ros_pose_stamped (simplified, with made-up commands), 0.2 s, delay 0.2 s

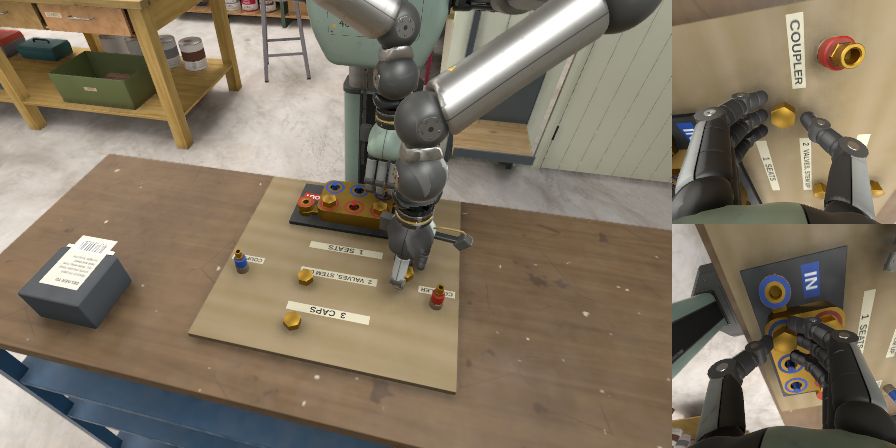R 363 77 80, 5 -1 -100, 99 -12 5, 22, tips 0 -20 145, 23 12 145, 0 20 147, -23 13 145. L 544 146 34, -5 1 -100, 98 -20 -5, 38, tips 0 29 145, 23 -27 147, 0 -27 147, -23 -27 147. Base. Camera 1013 140 618, -68 -18 -71, -24 97 -2
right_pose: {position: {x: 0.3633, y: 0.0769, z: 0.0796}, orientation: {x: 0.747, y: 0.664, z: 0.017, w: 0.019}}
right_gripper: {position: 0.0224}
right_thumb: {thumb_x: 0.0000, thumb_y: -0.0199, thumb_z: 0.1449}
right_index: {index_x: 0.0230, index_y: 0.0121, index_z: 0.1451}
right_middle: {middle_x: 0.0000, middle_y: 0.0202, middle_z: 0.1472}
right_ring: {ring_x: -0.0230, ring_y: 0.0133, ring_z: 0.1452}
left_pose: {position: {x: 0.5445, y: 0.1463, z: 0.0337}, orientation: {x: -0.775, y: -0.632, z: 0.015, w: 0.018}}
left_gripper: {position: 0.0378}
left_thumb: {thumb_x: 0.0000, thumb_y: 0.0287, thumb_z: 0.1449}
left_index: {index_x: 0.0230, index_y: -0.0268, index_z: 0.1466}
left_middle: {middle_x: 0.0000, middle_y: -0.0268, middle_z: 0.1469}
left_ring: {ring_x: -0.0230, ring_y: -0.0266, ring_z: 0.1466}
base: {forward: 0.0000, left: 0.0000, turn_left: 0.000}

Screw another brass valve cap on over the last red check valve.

right_pose: {position: {x: 0.3632, y: 0.0783, z: 0.0794}, orientation: {x: 0.952, y: 0.305, z: 0.007, w: 0.024}}
right_gripper: {position: 0.0075}
right_thumb: {thumb_x: 0.0000, thumb_y: -0.0144, thumb_z: 0.1433}
right_index: {index_x: 0.0230, index_y: 0.0129, index_z: 0.1452}
right_middle: {middle_x: 0.0000, middle_y: 0.0093, middle_z: 0.1440}
right_ring: {ring_x: -0.0230, ring_y: 0.0132, ring_z: 0.1452}
left_pose: {position: {x: 0.5450, y: 0.1464, z: 0.0337}, orientation: {x: -0.771, y: -0.636, z: 0.016, w: 0.016}}
left_gripper: {position: 0.0234}
left_thumb: {thumb_x: 0.0000, thumb_y: 0.0217, thumb_z: 0.1449}
left_index: {index_x: 0.0230, index_y: -0.0197, index_z: 0.1466}
left_middle: {middle_x: 0.0000, middle_y: -0.0180, middle_z: 0.1469}
left_ring: {ring_x: -0.0230, ring_y: -0.0192, ring_z: 0.1466}
